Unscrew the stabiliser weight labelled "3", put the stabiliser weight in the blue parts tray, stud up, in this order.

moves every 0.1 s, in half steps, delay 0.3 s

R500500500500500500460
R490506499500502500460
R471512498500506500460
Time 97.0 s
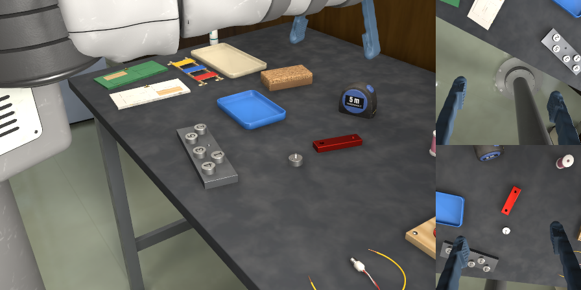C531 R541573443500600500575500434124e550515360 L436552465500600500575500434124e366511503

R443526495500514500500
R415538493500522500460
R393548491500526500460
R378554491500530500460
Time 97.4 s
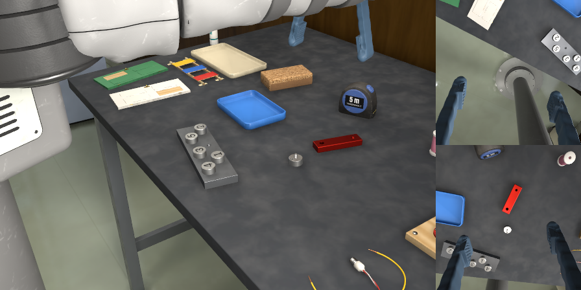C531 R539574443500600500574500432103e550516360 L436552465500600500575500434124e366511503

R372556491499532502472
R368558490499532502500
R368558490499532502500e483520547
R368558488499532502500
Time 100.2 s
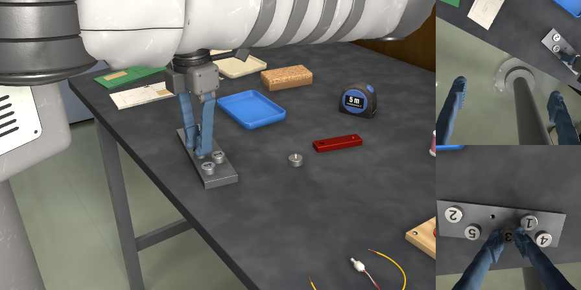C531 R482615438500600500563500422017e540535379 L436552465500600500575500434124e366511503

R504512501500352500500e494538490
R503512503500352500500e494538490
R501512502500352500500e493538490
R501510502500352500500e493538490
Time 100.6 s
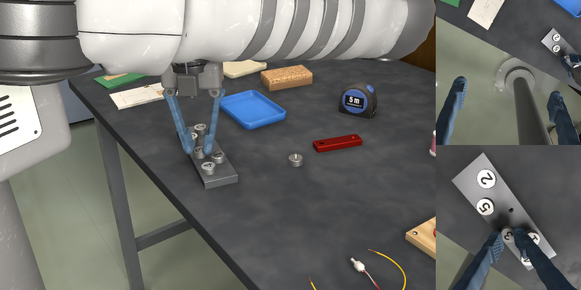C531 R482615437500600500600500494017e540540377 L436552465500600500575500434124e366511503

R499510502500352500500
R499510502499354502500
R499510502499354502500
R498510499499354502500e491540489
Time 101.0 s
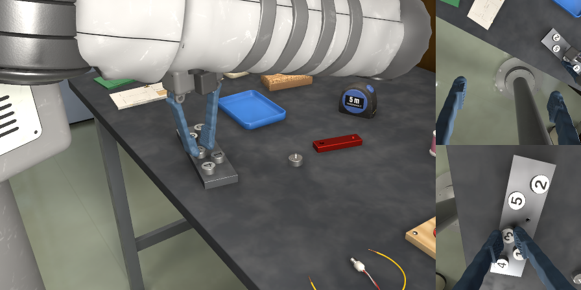C531 R483615437500600500570500571016e539545376 L436552465500600500575500434124e366511503

R498510499500352500500
R498510499500352500500
R498510499500352500500
R499510498500352500500e486540490
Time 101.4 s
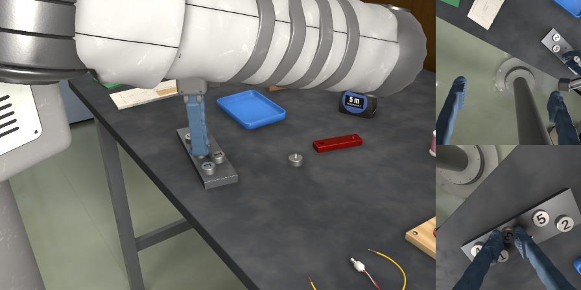C531 R483615438500600500494500600016e538549375 L436552465500600500575500434124e366511503

R499510498500352500500e484542489
R499510498500352500500e484542489
R499510496498352499500e484538491
R499510496498352499500e484538491
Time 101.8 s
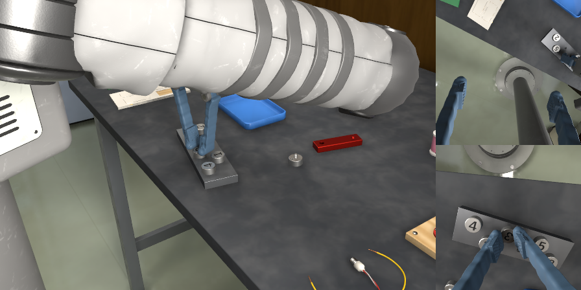C531 R483615438500600501422500562017e536554374 L436552465500600500575500434124e366511503

R499510496498352499500e482538491
R499512496498352499500e482538491
R501512496498352499500e480538490
R501510496498360499500e480538490
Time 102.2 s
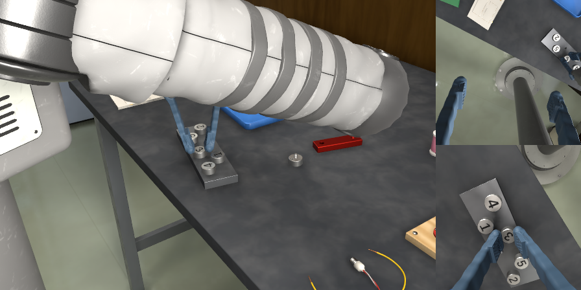C531 R483615438500600501402500482017e534560373 L436552465500600500575500434124e366511503

R501510496500400500500e484530491
R501512496500446500500
hold
hold
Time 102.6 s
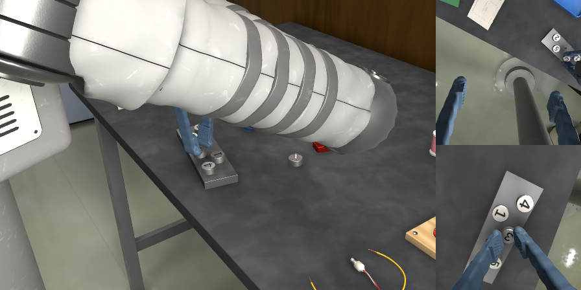C531 R482615438500600500446500416017e531565372 L436552465500600500575500434124e366511503

hold
hold
R501502496498508499500
R501496496498524499500
R501494498498566499500
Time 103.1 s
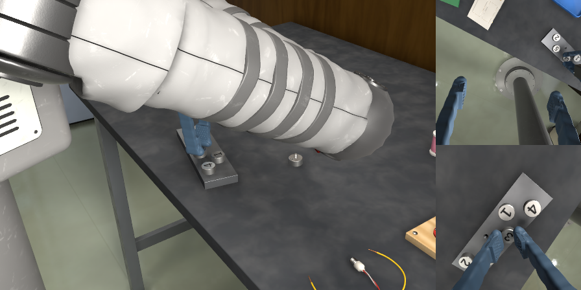C531 R482615438500600501459500409017e531567371 L436552465500600500575500434124e366511503

R501494498500608500500
R500496500500638500500e519466507
R500498500500650500500e517466505
R500498500500654500500e515468506
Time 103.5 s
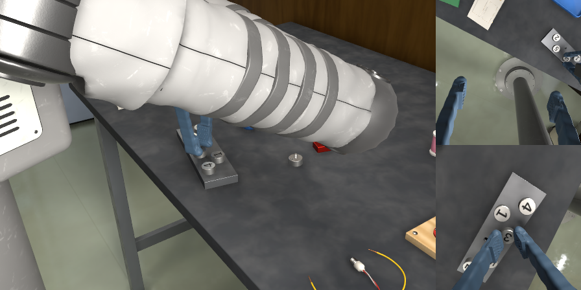C531 R482615437500600500441500419017e531565372 L436552465500600500575500434124e366511503

R500498500500656500500e515464506
R500500500500656500500e515464506
R500500500500656500500e514464508
R500500500500656500500e512464508
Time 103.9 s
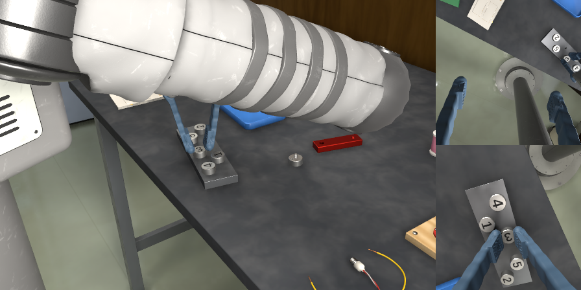C531 R482614437500600500400500492017e534559373 L436552465500600500575500434124e366511503

R500500500500656500500e512464508
R500498500500654500500e510466509
R500500500500654500500e510466509
R500500500500654500500e508466508
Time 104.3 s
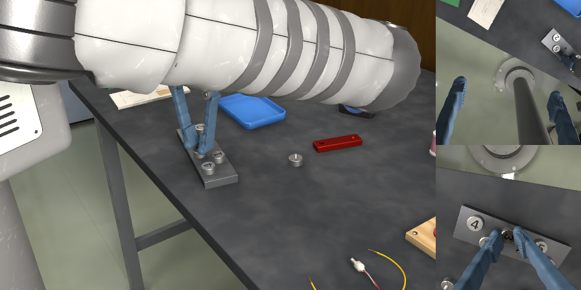C531 R482614437500600500432500573017e537553374 L436552465500600500575500434124e366511503

R500500500500656500500e508466508
R500500500499656502500e506466508
R500498500499656502500e506466508
R500500500499654502500e506466510
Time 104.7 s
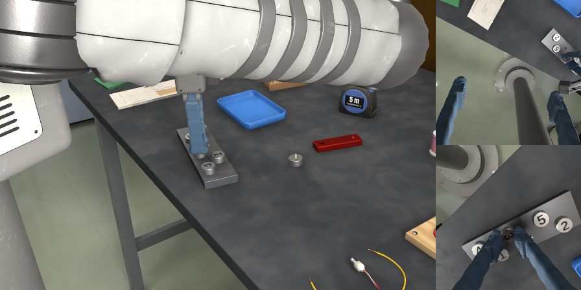C531 R482614437500600500514500599017e538547375 L436552465500600500575500434124e366511503

R500500500500654500500e504466509
R500500500500654500500e503466511
R500500500500656500500e504468509
R500502500499656502500e502468509
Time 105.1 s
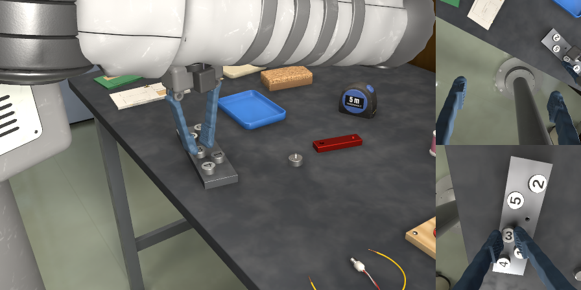C531 R482614437500600500586500551017e540541377 L436552465500600500575500434124e366511503

R500504500499646502500e502472509
R500506500499598502500e501484504
R500508500500534500500e499500502
R500508500500454500500e499516498
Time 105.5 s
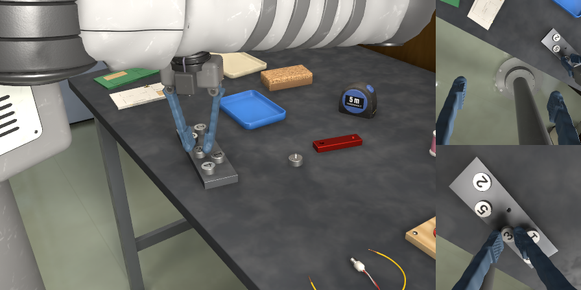C531 R482615437500600500594500465017e540536378 L436552465500600500575500434124e366511503

R500506500500396500500e498526493
R500506500500360500500e498534491
R500506500500348500500e497536489
R500506500500344500500e497538489
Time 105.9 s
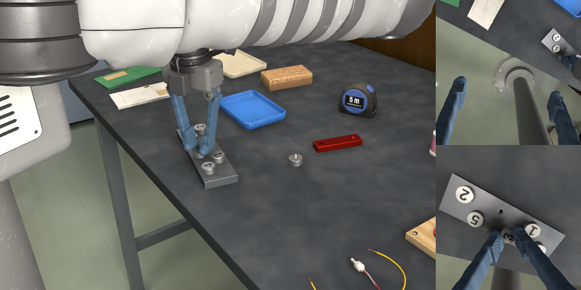C531 R482615437500600500587500451017e540534379 L436552465500600500575500434124e366511503

R500506500500342500500e494538490
R500506500500342500500e494538490
R500506500500342500500e494538490
R500506500499342502500e493538490
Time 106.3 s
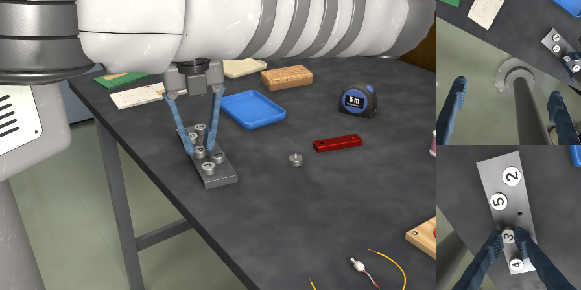C531 R482615437500600500594500533017e540539378 L436552465500600500575500434124e366511503

R500506500499342502500e492538492
R498506499500342500500e492538492
R498506499500342500500e490538493
R498506499500342500500e490538493
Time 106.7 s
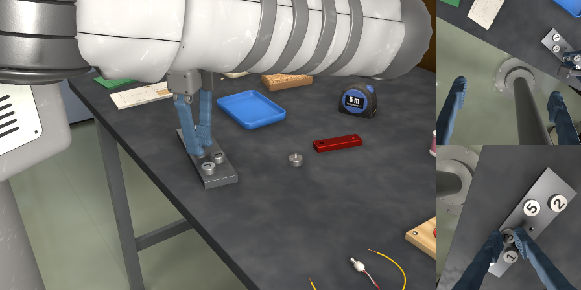C531 R483615438500600500533500594017e539544376 L436552465500600500575500434124e366511503

R498506499500342500500e488538492
R499506498500342500500e488538492
R499506498500342500500e488538492
R499506498500342500500e486538492
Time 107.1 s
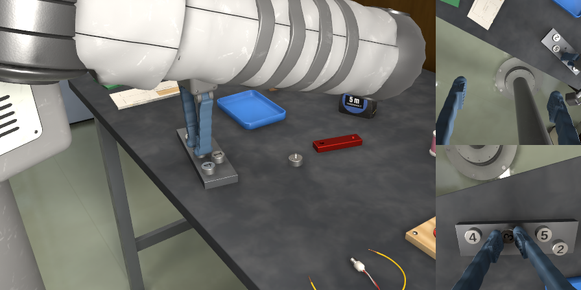C531 R483615438500600500447500585017e538550375 L436552465500600500575500434124e366511503

R499506498500342500500e486538492
R499506498500342500500e484538491
R499506498500342500500e481540493
R499506498498342499500e481540493
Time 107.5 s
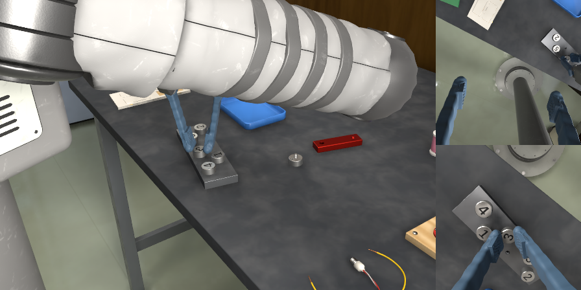C531 R483615438500600500401500512017e536555373 L436552465500600500575500434124e366511503

R499506498500350500500e481538493
R499506498500390500500e485528494
Re491518495
hold
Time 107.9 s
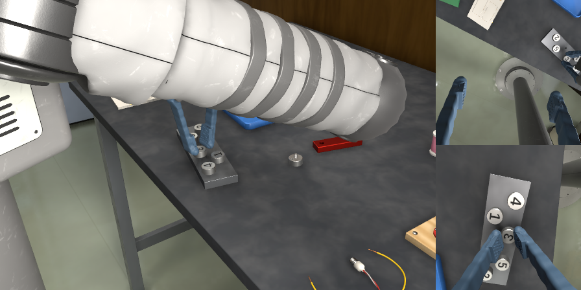C531 R482615438500600500429500430017e534561372 L436552465500600500575500434124e366511503

hold
hold
R501500496500506500500
R501494496500522500500
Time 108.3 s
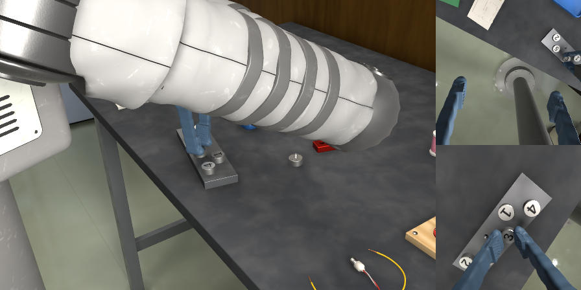C531 R482615438500600500458500409017e532564372 L436552465500600500575500434124e366511503

R501494496500564500500
R499494498500606500500e514470508
R500498500498638499500e516466509
R500498500498650499500e514466508
